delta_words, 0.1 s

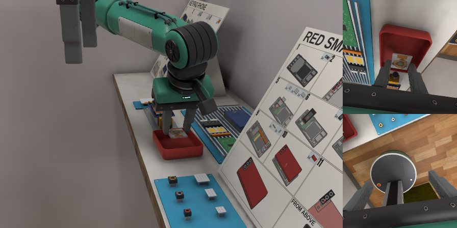R -125 99 575, 0 100 0, 2 0 -100, 110. L 11 307 800, -11 89 43, -97 0 -25, 34. Camera 356, 0 33 94, 100 0 0

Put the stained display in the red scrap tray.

R right 0 tipaway 0 L down 5 close 3
